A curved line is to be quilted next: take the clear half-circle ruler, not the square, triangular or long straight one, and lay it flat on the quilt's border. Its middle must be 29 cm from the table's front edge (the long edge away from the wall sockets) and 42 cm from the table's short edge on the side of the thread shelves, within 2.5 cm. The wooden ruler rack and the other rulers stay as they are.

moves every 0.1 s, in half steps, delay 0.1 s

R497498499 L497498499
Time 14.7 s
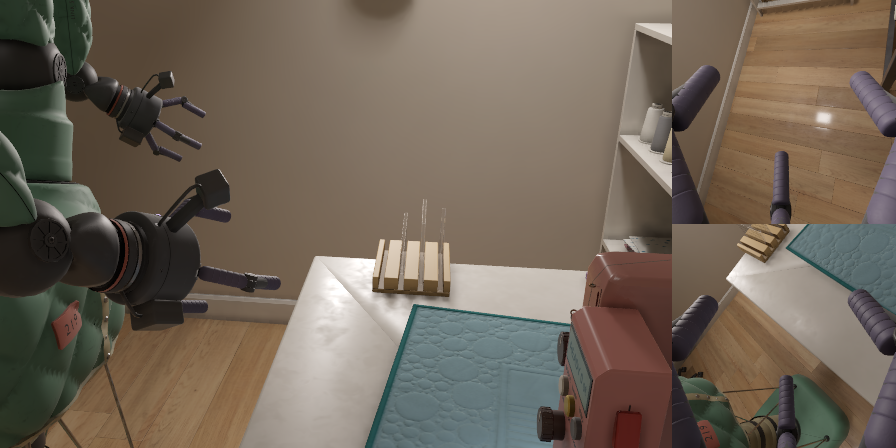C522 R469576411556543571579499439102e394473369 L429586576580554527534496406102e385467547

L502498499500502500500
L509498496501506502489
L526500492502514503500
L543500489505524504481
L558502483505532504500
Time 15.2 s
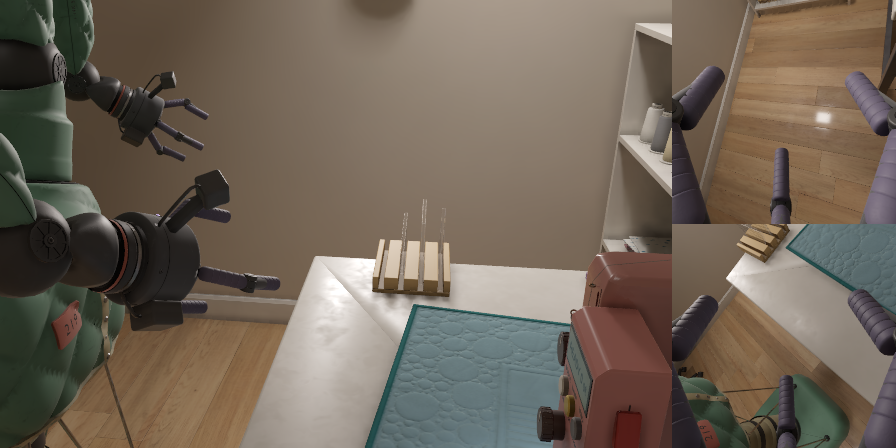C522 R469576411556543571579499439102e394473369 L430586576580555525531497405091e385467547

R498496501 L571502480506540506491
L578504477507544507500
L583504476507548507490
L583504476507548507500
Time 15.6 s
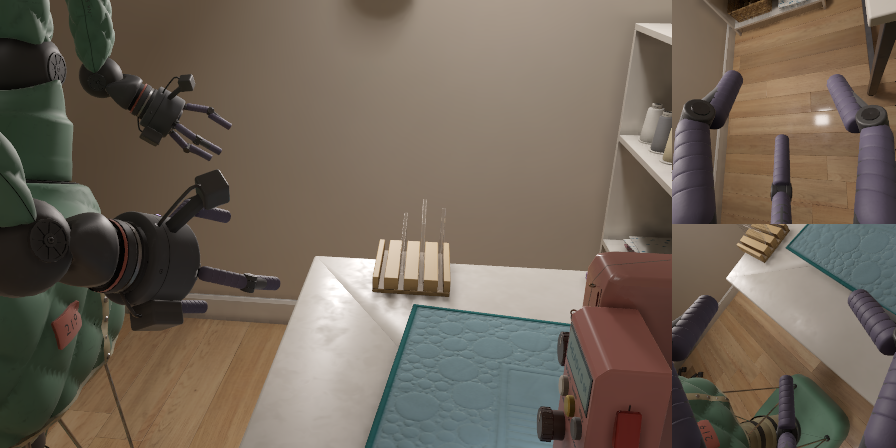C522 R469576412556543571579499439102e394473369 L443587572582557507508502400072e388468550

L581504478507548507490
L580504476507546507500
L580502476507546507490
L580504476507546507500
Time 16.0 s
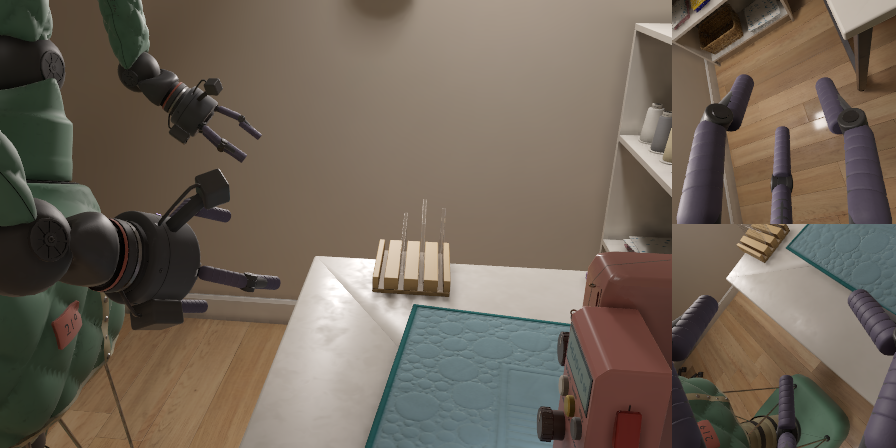C522 R469576412556543571579499439102e394473369 L457589568578561487480506402055e394469554

L581504478507548507490
L581504478509548506500
L581502478509546506489
L580502476507546507500
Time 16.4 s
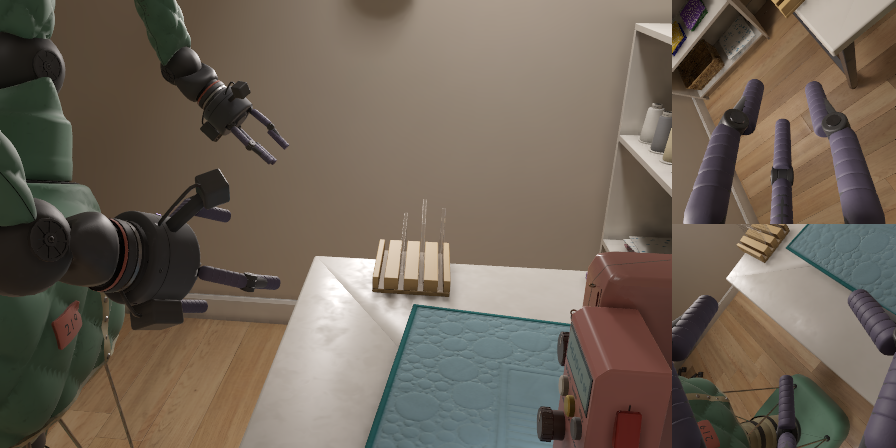C522 R469576412556543571579499439102e394473369 L469590565571565472457508410039e399471557

L580504476507546507500
L580504476507546507500
L578504477507546507500
L578504477507546507500
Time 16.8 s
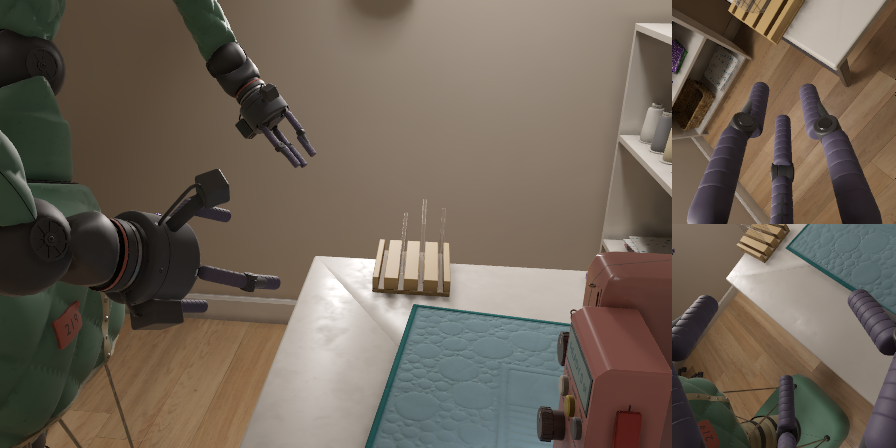C522 R469576412556543571579499439102e394473369 L483591561558569457434509425030e409475561

L578504477507546507500
L579504479507546507500
L579502479509546506500
L579504479509548506500
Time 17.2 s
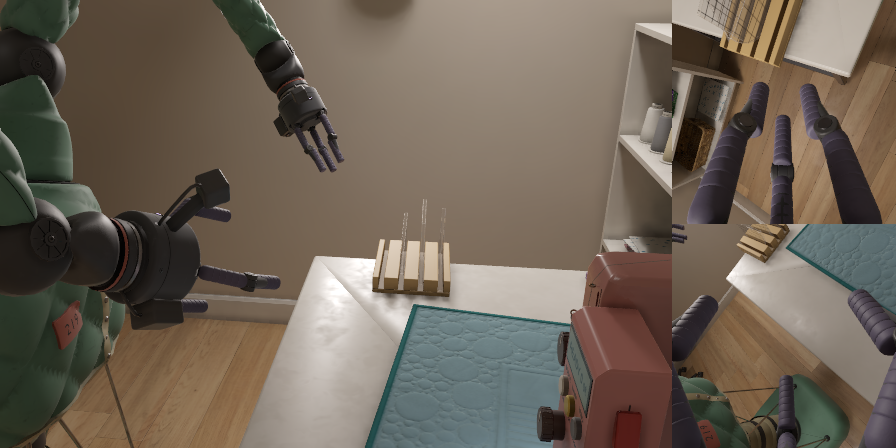C522 R469576412556543571579499439102e394473369 L498592557540574445414508449030e424482563

L578504477509548506500
L578504477507546507500
R499498498 L578502480507546507500
L578502480507546507500
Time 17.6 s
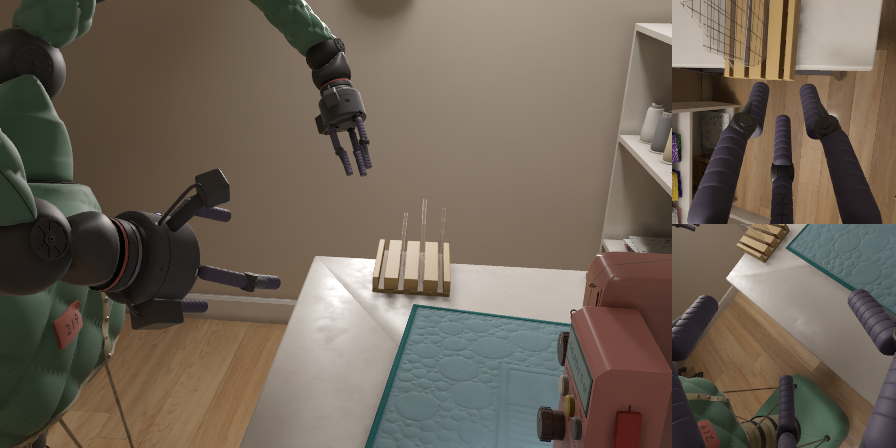C522 R469576412556543571579499439102e394473369 L510593554523577441404507472030e435490562

L578504480507546507500
L575504479506544506500
L567504482506540506500
L553502486505532504500
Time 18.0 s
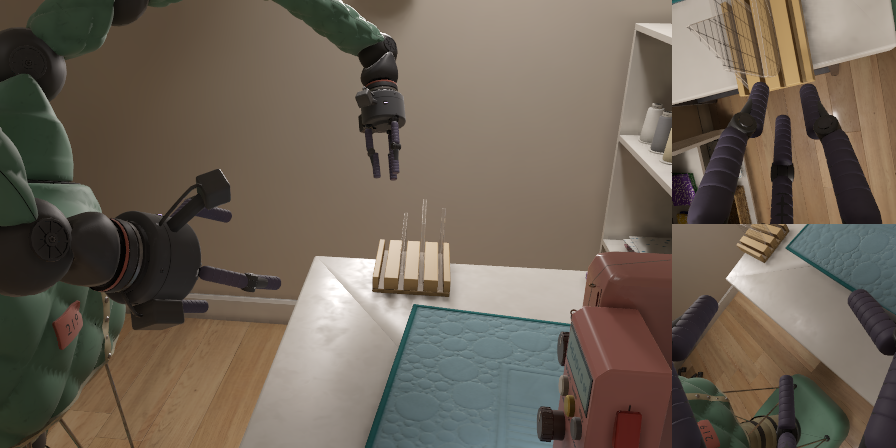C522 R470576412556543571579499439102e394473369 L525594550501580440400502501030e453508557

L537500487505522504500
L522498493503512501500
L508496494502506499500
hold
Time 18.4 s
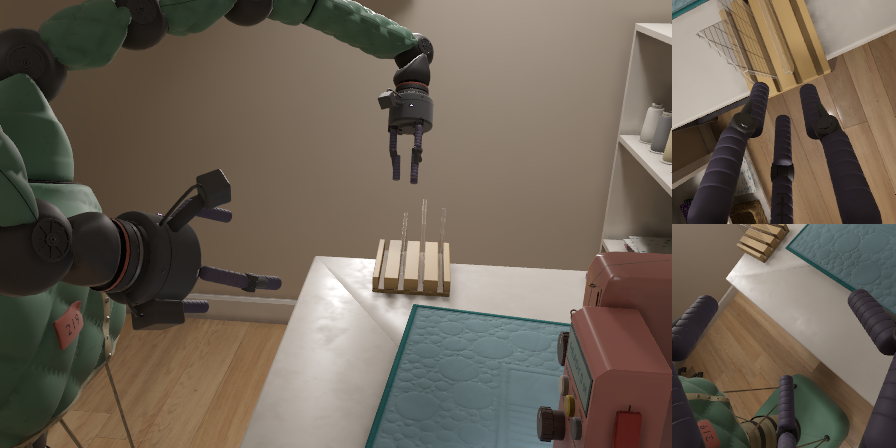C522 R470576412556543571579499439102e394473369 L532595549492582443401500514030e459517553

hold
L497496499500500500500
hold
hold
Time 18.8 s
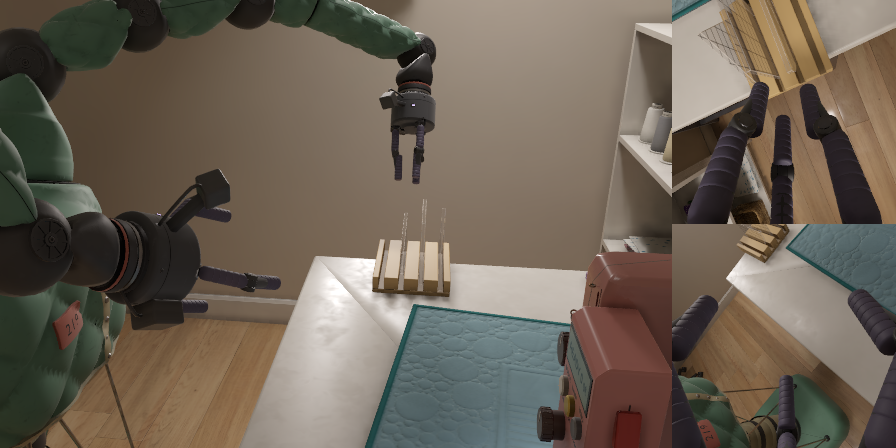C522 R469576412556543571579499439102e394473369 L532595549492582443401500515030e459517553

L496506491
L496516483
L493536468
L492550459
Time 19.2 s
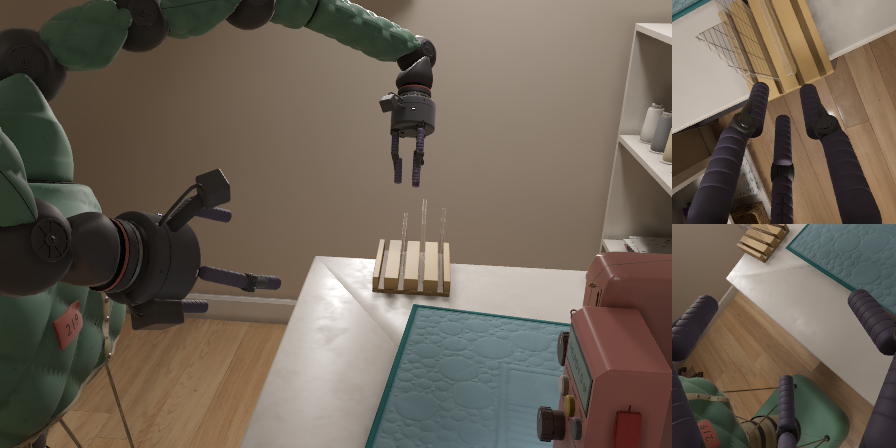C522 R469576412556543571579499439102e394473369 L532597547491582443401500515030e459517553

L490562449
L489566447
L491558451
L492550459
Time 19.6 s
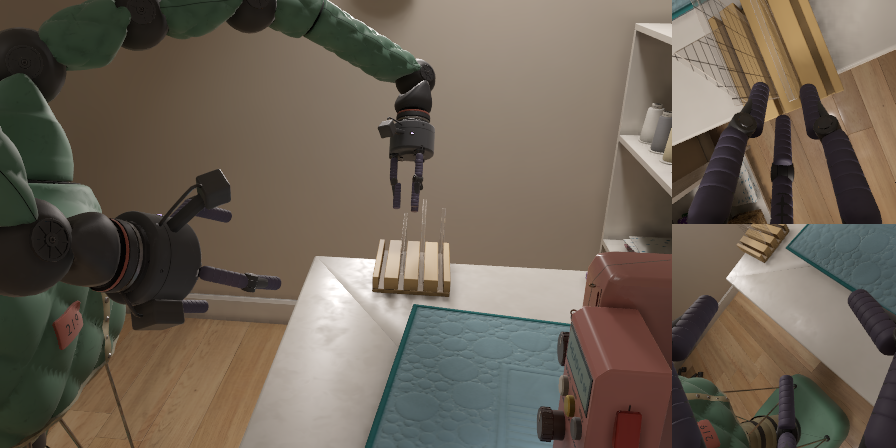C522 R470576412556543571579499439102e394473369 L531608539491582443401500515030e460519551

L493534471
L495522482
hold
L497502495
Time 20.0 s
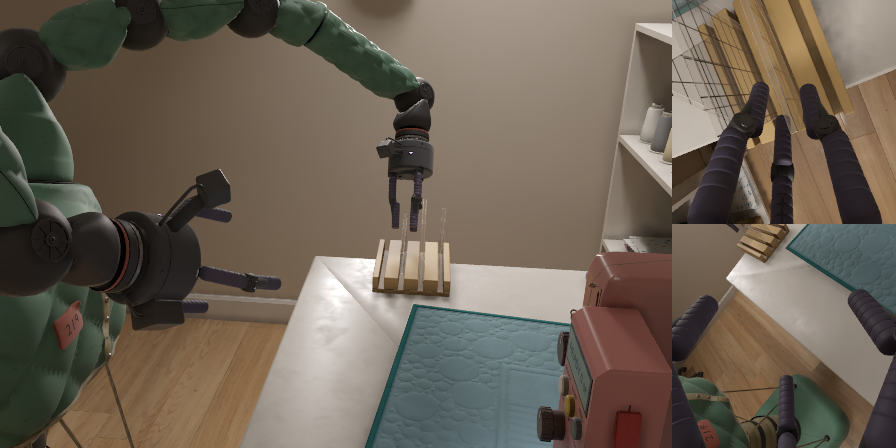C522 R469576412556543571579499439102e394473369 L530614535492582443401500515030e461520550

L496498498502500499500
L497498499502500499470
hold
hold
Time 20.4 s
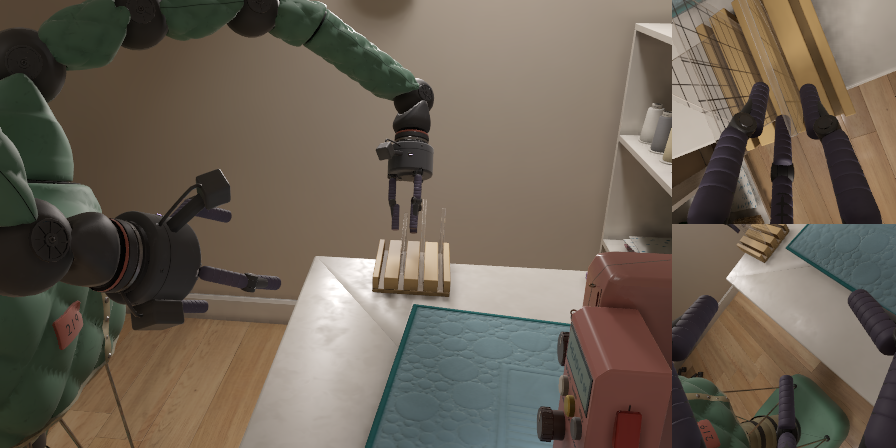C522 R469576412556543571579499439102e394473369 L530614534492582443401501515030e461520550

L499496498
hold
hold
hold
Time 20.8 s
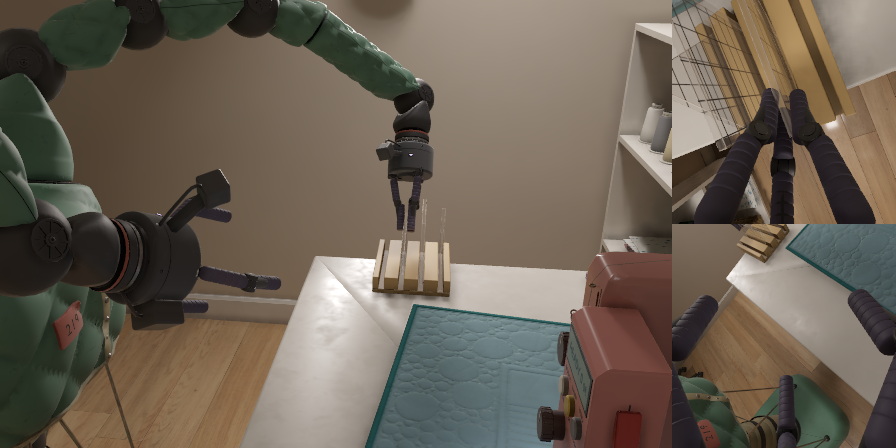C522 R470576412556543571579499439102e394473369 L530614534492582444401500515011e461520550

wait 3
L497492499
hold
L496492498
hold
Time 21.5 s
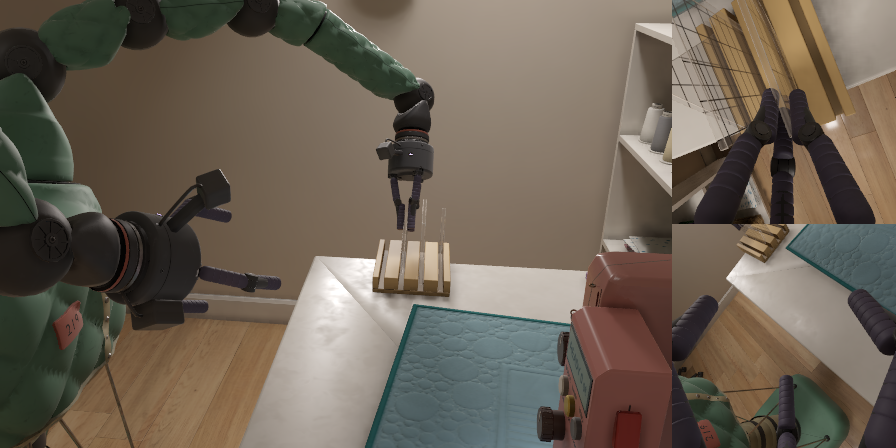C522 R470576412556543571579499439102e394473369 L530614534492582444401501515011e461520550

hold
L497496499
hold
L497492499
L497484499
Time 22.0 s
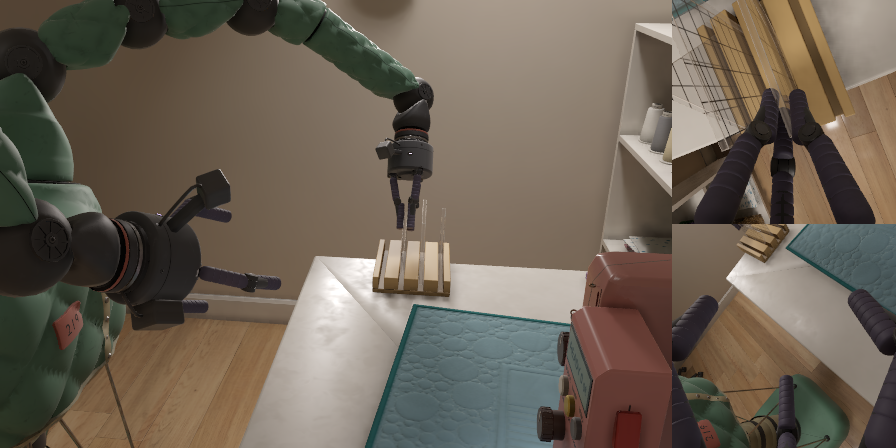C522 R470576412556543571579499439102e394473369 L530614534492582444401501515011e461519550

L498470497498498501500
L497450492
L496430486496494505500
L494412473492488510500
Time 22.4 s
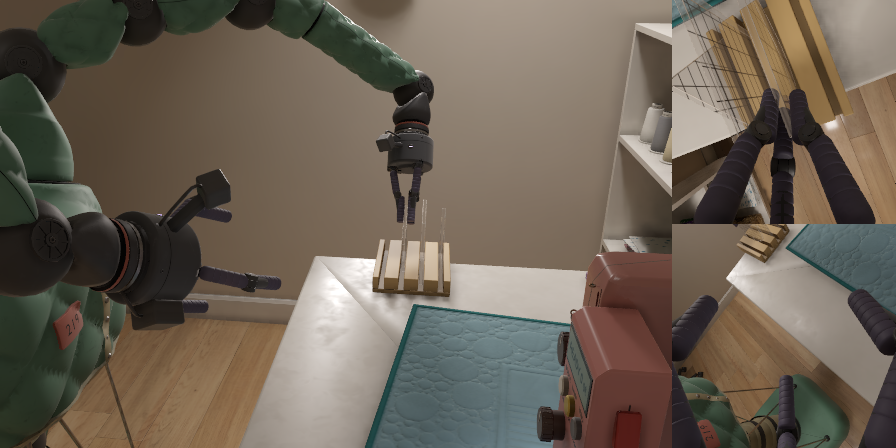C522 R470576412556543571579499439102e394473369 L530607534492582443401500514011e460515550

L492406459487480516500
L490404444483474521500
L490414435480470525500
L492430426479468526500
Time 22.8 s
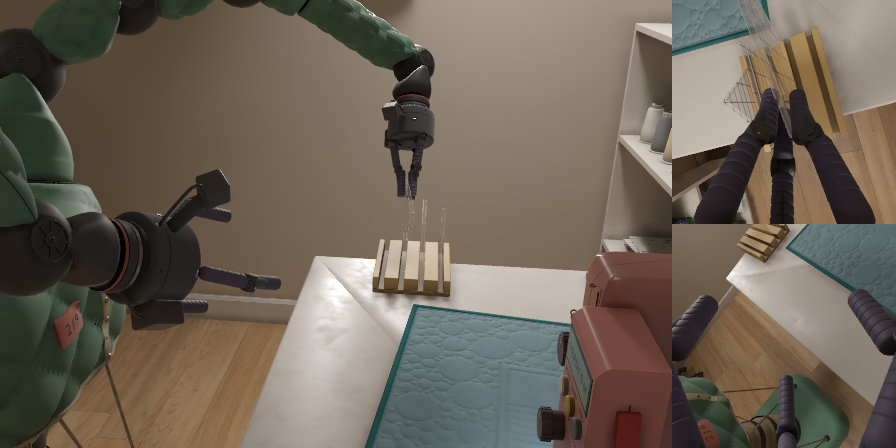C522 R469576412556543571579499439102e394473369 L529593526492576436401490501011e457506548

L494452422479466526500
L498474420479466526500
L499490419479466526500
L500500416480466528500
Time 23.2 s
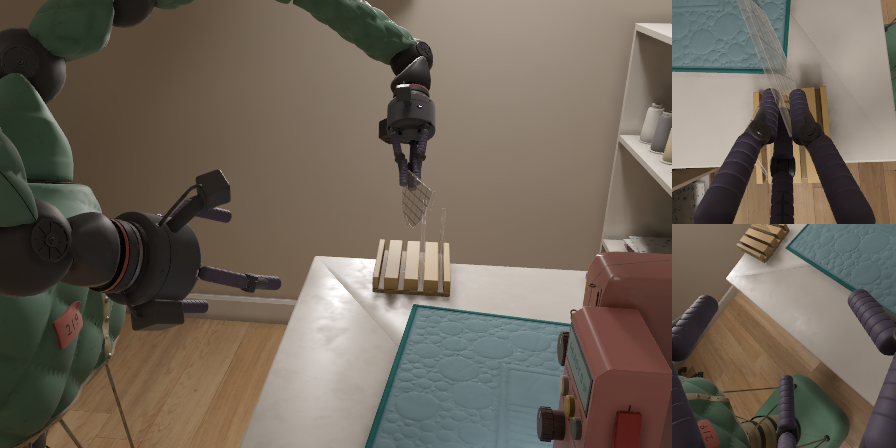C522 R469576412556543571579499439102e394473369 L528587514494568427404476485011e456502547

L500504416479466526500
L501506418479466526500
L500506416479466526500
L503506417479466526500
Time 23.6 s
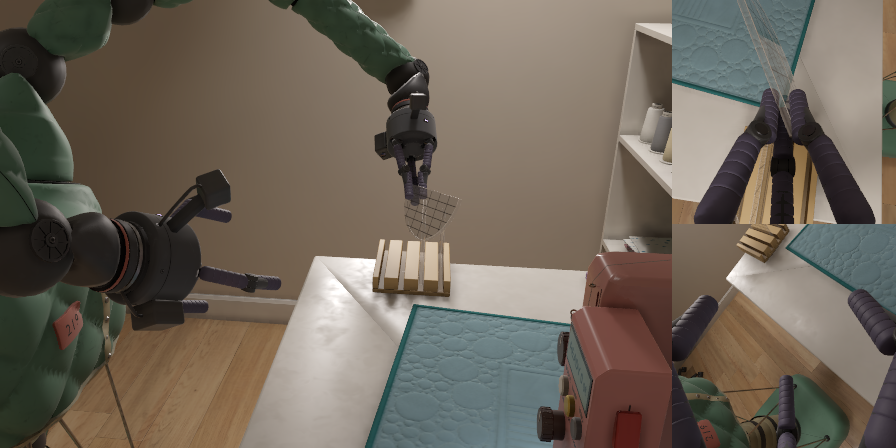C522 R469576412556543571579499439102e394473369 L528588500499558419413459471011e457502544

L503506417480466528500
L503506417479466526500
L501506418479466526500
L501508418480466525500
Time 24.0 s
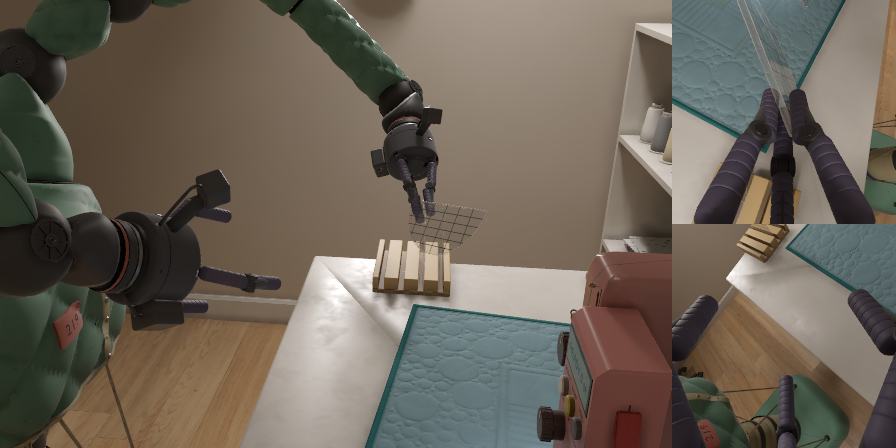C522 R470576411556543571579499439102e394473369 L529590486507549413428442461011e458503541

L502506420482466527500
L503506417482466527500
L501506418479466526500
L501508418479466526500
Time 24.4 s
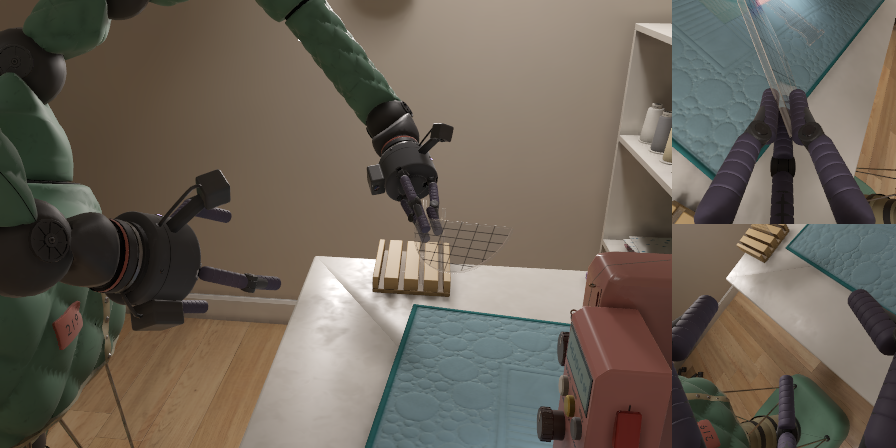C522 R469576411556543571579499439102e394473369 L530592471519541411449426456011e459503535

L502508420479464526500
L503510421479464526500
L501516422479466526500
L502526427479466526500
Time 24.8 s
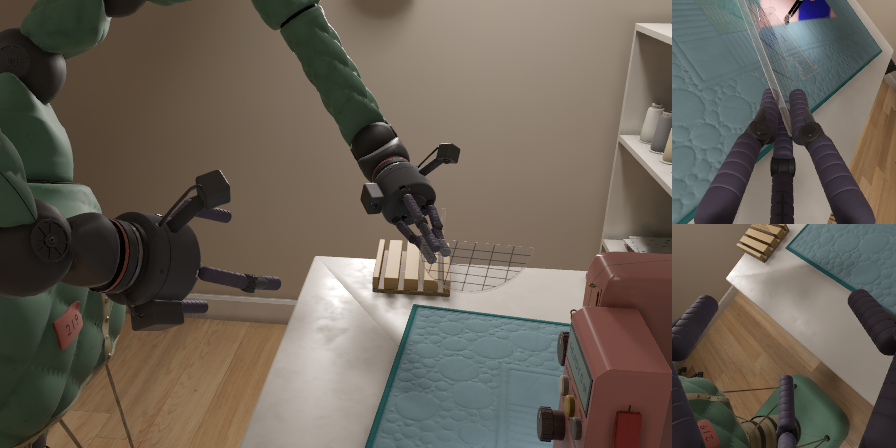C522 R469576411556543571579499439102e394473369 L531594457531534411470415457011e460504529

L501542430479466526500
L502558434482466527500
L502572438482466527500
L503580443480466525500
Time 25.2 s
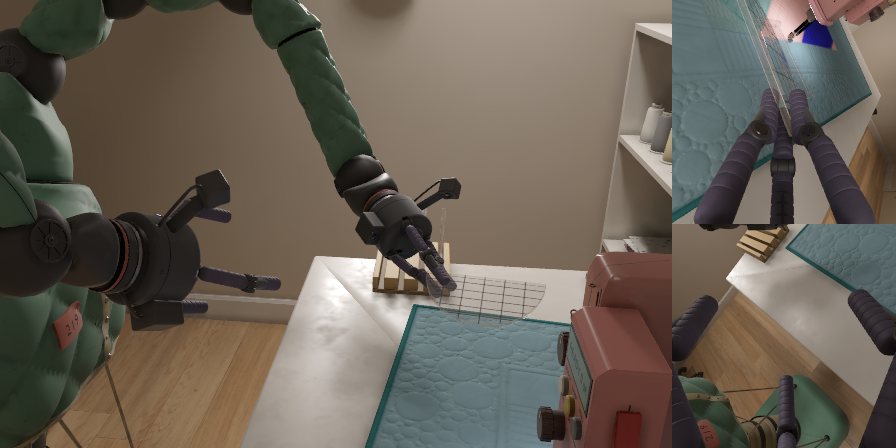C522 R469576411556543571579499439102e394473369 L531601447542530414490408463011e462509523

L501584444480466525500
L500582450481468522500
L501572458484474520500
L499560469490480514500
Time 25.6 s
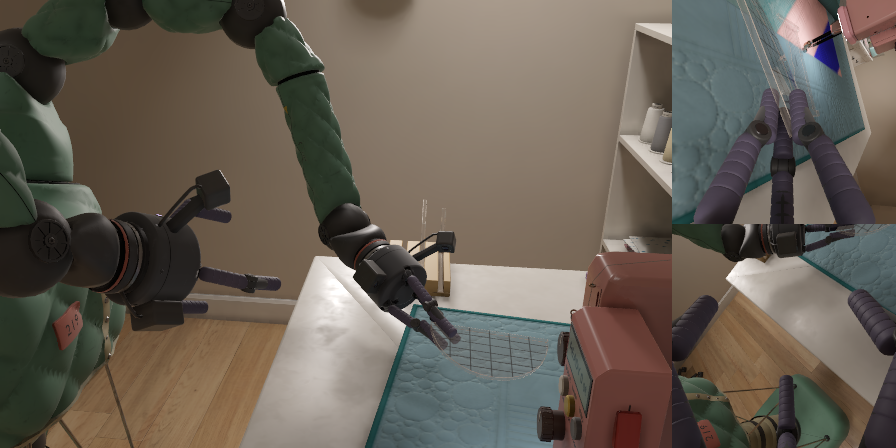C522 R469576411556543571579499439102e394473369 L532616438553528420510404473011e466520515

L501546483494488509500
L499530491
L498518497498498501500
hold
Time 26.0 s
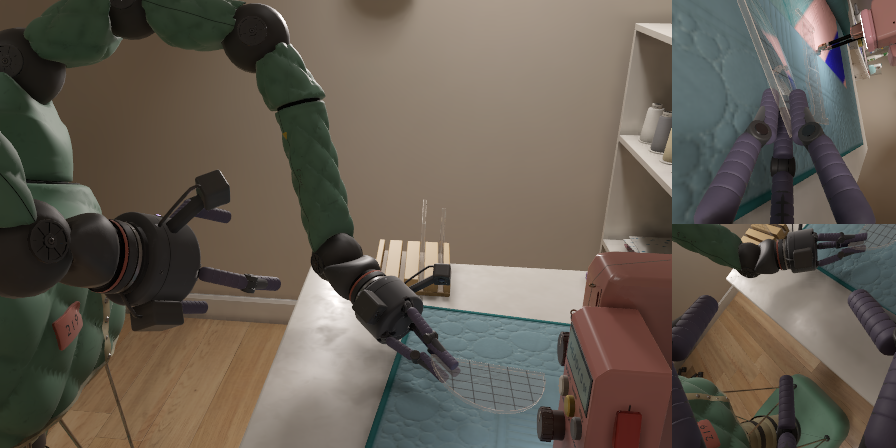C522 R469576411556543571579499439102e394473369 L532624434557528423517404477011e467529509

hold
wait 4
L498496504
hold
hold
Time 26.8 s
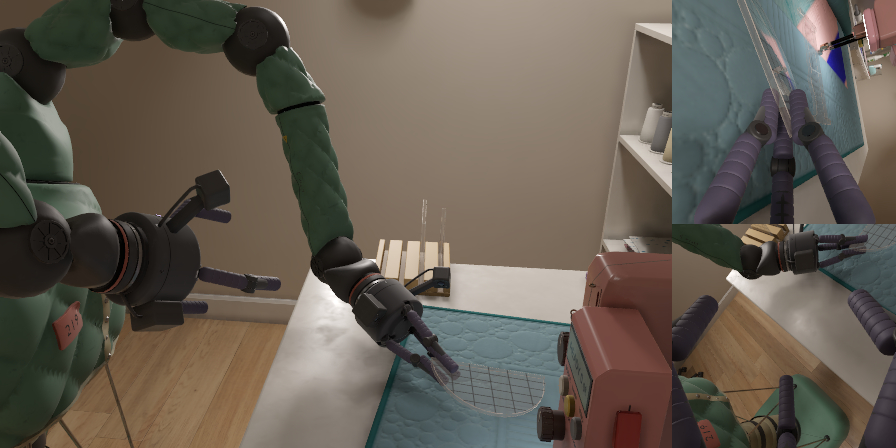C522 R469576411556543571579499439102e394473369 L532624434557528423517404477011e467529509

hold
L498496501500500500529
hold
hold
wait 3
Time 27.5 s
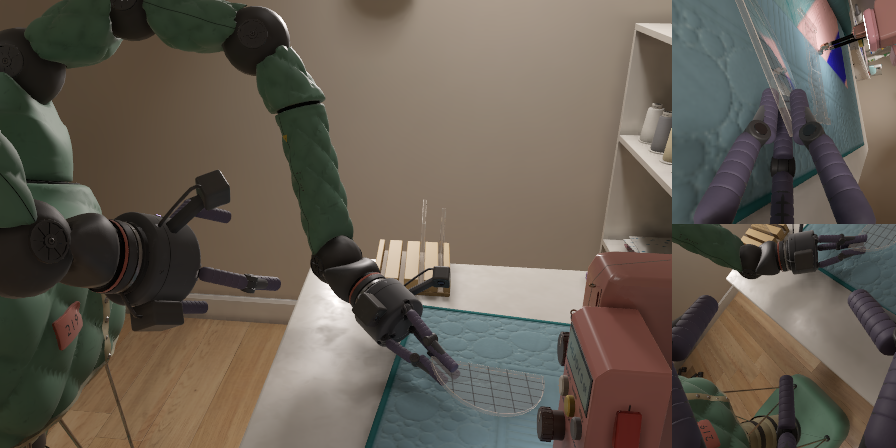C522 R469576411556543571579499439102e394473369 L532624435557529423517404477023e467529510

hold
L498498501
hold
L498498504501500502500
L494500506505500504500
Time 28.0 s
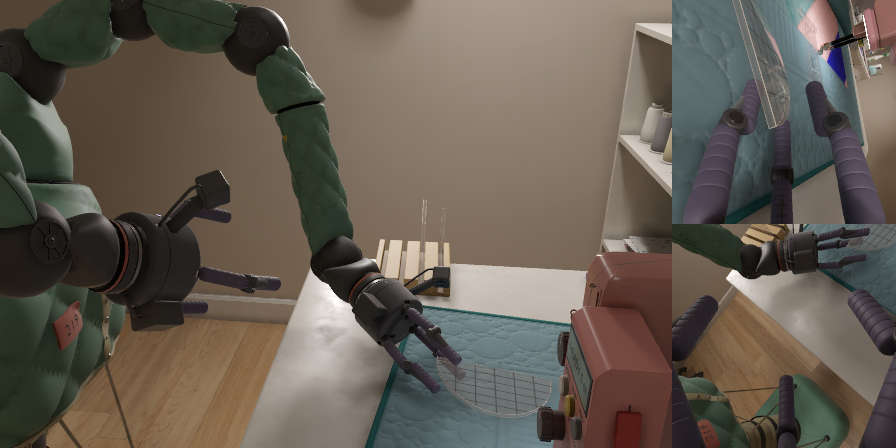C522 R469576411556543571579499439102e394473369 L532625435557529423517404477040e467529510

L490500514510500508500
L484502520514500510503
L480498525518500512500
L478496529519500514516
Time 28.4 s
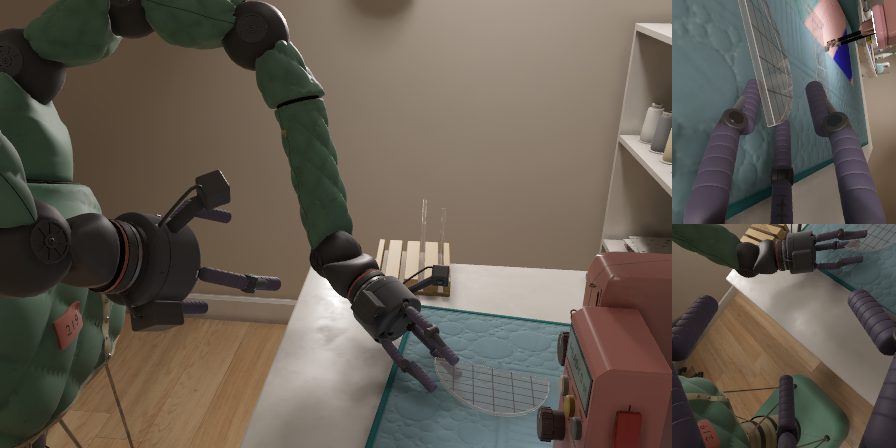C522 R469576411556543571579499439102e394473369 L531625436556534424520406473040e467527510

L474480534519500514500
L470462539518500512532
L467434544514500510500
L465408545510500508515
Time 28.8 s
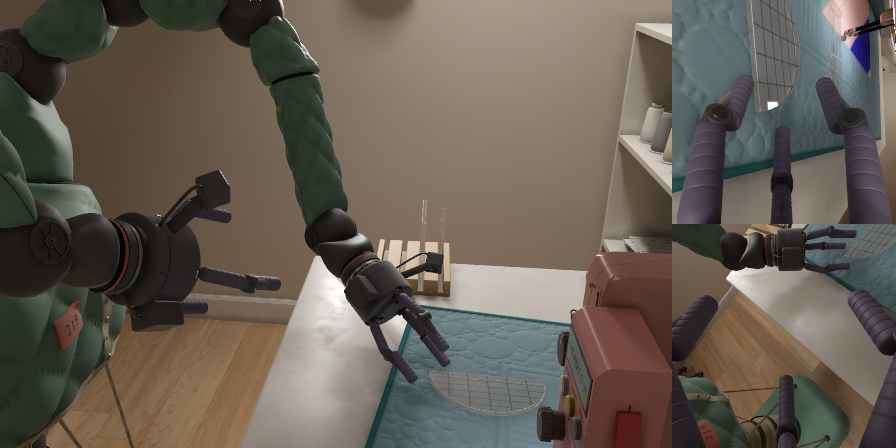C522 R470576411556543571579499439102e394473369 L527623442553546429527411463066e464518513

L465388545506500506500
L467378541
L472394533
L480418525
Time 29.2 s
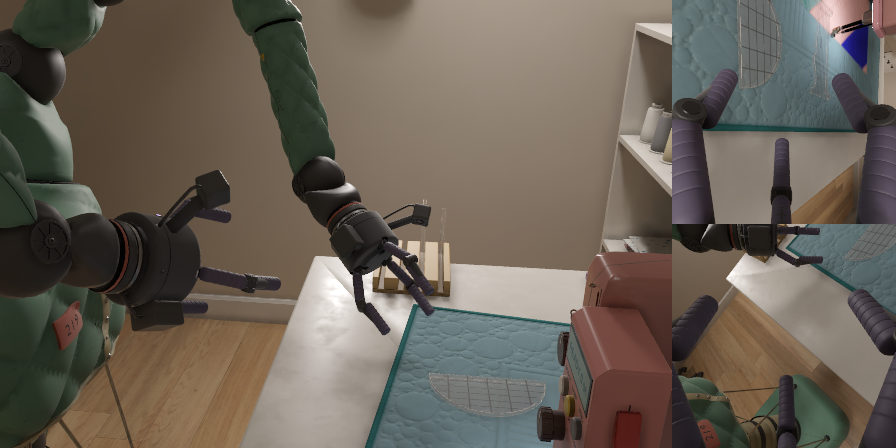C522 R469576411556543571579499439102e394473369 L521607449552551431531414459080e457500519

L488452515
hold
L497490502
hold
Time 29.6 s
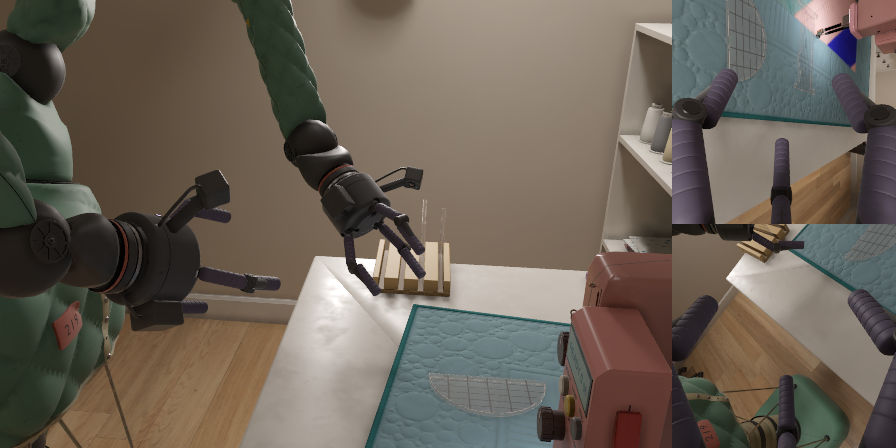C522 R469576411556543571579499439102e394473369 L519597452551551431531414459080e452491522

hold
hold
L498496501
hold
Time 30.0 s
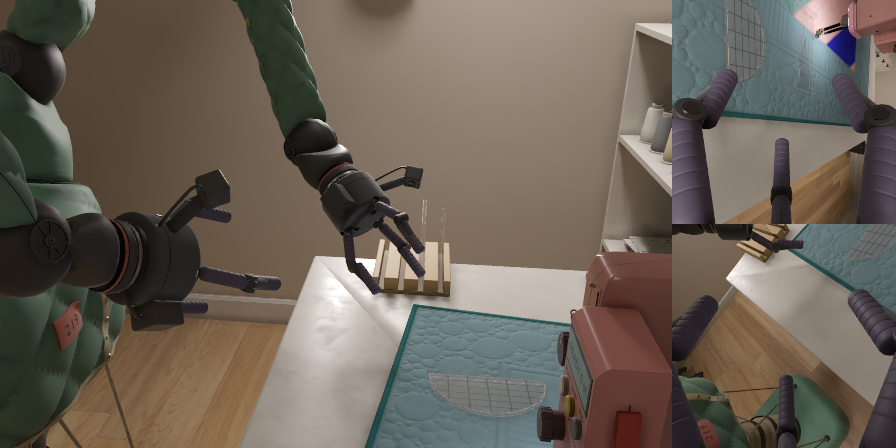C522 R469576411556543571579499439102e394473369 L519597452551551431531414459080e451490522

hold
hold
hold
hold
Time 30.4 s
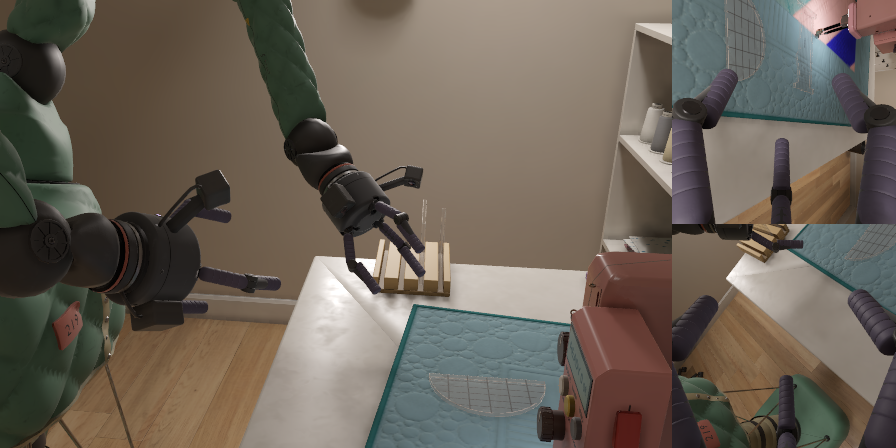C522 R469576411556543571579499439102e394473369 L519597452551551431531414459080e451490522

done
